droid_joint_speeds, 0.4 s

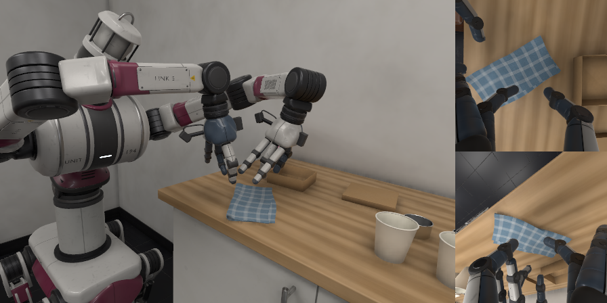R joints 144 -3 86 72 -67 -80 -77, 616 150 86, 12 20 -97, -88 47 -1, 42, tips 0 -31 145, 23 102 130, 0 29 146, -23 101 131. L joints 146 29 67 62 -56 -109 -59, 675 256 86, -29 0 -96, -1 100 0, 42, tips 0 31 145, 23 -103 129, 0 -29 146, -23 -103 129. Torso joints 62. Camera 1054 -347 315, -64 72 -25, 74 67 5

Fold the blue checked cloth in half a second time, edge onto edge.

[0.19, -0.27, -0.19, -0.07, -0.16, 0.23, 1.35, 0.66, 0.000, 0.000, 0.000, 0.000, 0.000, 0.000, 0.000, 0.000, 0.000, 0.000, 0.000, 0.000, -0.15, -0.16, -0.02, -0.52, 0.46, -0.06, 0.97, 0.67, 0.000, 0.000, 0.000, 0.000, 0.000, 0.000, 0.000, 0.000, 0.000, 0.000, 0.000, 0.000, 0.002]
